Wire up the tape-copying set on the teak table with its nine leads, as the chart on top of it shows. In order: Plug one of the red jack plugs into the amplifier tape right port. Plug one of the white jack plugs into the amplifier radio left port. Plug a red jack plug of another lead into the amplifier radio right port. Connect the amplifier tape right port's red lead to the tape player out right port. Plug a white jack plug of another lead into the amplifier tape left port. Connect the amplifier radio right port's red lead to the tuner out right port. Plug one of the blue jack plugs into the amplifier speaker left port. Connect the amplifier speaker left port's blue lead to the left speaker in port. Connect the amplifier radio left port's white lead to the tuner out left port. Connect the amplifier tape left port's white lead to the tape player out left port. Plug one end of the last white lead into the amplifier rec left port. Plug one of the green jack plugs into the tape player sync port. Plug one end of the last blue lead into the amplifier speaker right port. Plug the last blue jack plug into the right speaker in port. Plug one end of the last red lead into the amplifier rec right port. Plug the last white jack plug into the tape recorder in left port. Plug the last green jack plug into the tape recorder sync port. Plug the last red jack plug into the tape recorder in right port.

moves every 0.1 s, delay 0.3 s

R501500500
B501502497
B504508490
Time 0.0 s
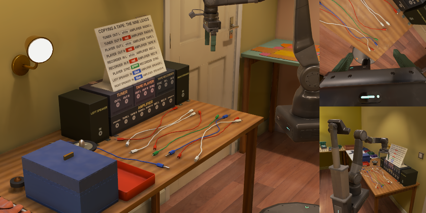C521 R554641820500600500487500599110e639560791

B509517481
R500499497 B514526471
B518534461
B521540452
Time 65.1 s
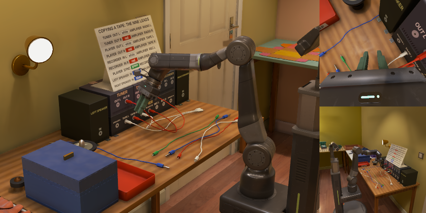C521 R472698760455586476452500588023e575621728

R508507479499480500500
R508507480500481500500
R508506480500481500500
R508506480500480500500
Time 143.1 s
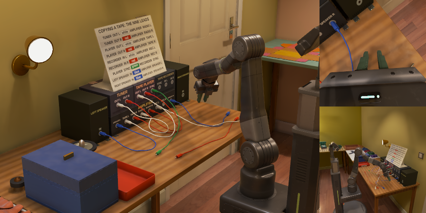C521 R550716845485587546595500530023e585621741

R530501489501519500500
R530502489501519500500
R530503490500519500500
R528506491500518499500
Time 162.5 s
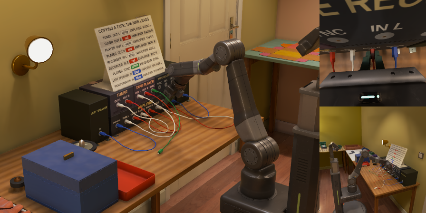C521 R503721847459586531561501579011e567630756

R494499504502499502500
R497499502501500502500
R499499500501500501510
R499499500
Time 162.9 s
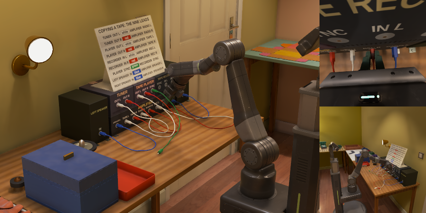C521 R503721847460586531561500579011e567630756

hold
hold
R501498499
R506490496500501500500
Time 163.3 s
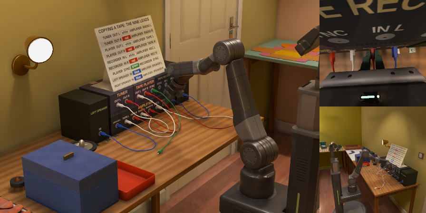C521 R503721847460586531561500579018e567629756

R512482493500504500500
R523480491500510500500
R533484490500516500500
R538490489500519500500
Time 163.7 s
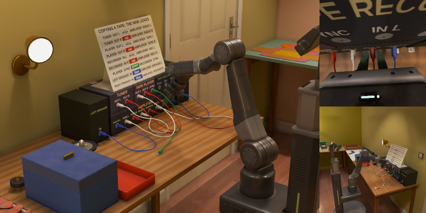C521 R504718846460586531562500579021e568629755

R539496490500520500500
R538500490500520500500
R538501490500520499500
R537502490500520499500
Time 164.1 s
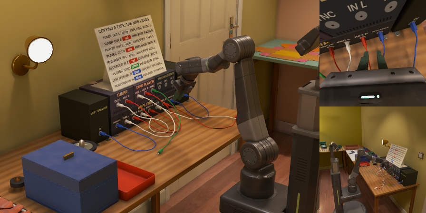C521 R518713842468586540578500562021e576624746

R535502490500520500500
R533503490500520500500
R532503490500520500500
R531503491500520500500
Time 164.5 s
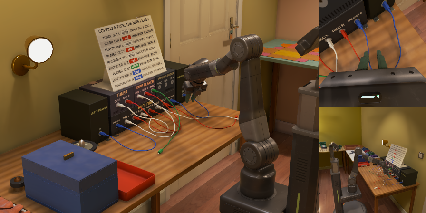C521 R534714838481586547593500537021e582621738

R529502491500520500500
R527502491500520500500
R526501491500520500500
R525502491499520499500
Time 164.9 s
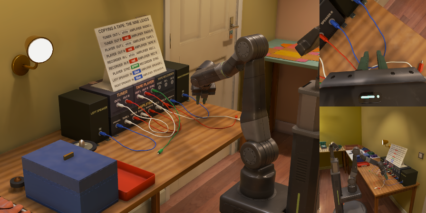C521 R548715834495586551600500508021e586620734

R523502491499520499500
R522502492500520500500
R522501492500520500500
R521501492500520500500
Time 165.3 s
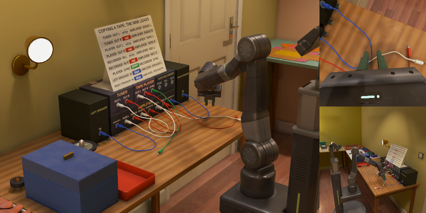C521 R558716831511586549598500479021e588619731

R519501492500520500500
R518501493500520500500
R518501493500520499500
R517501493500520499500
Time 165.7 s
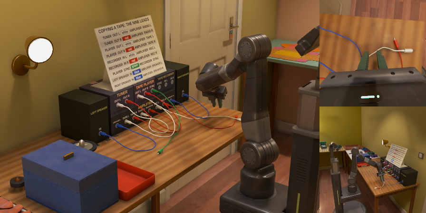C521 R567716827524586544587500451021e589619731

R516501493500520500500
R515501493500520500500
R515501494499520500500
R514501494499519500500
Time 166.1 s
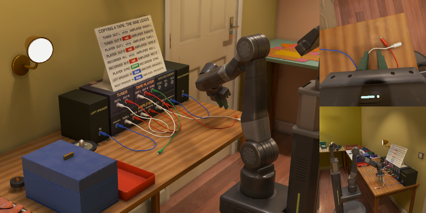C521 R575717824537586535569500428021e588619733

R513501494500519500500
R512501494500520500500
R512501494500520500500
R512502495500520500500
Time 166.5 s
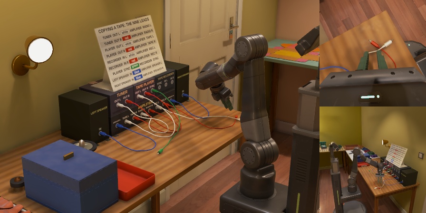C521 R580717822544587524549500413021e586620736

R511502495500520500500
R509502495500520500500
R509503495500519500500
R508503495500519500500
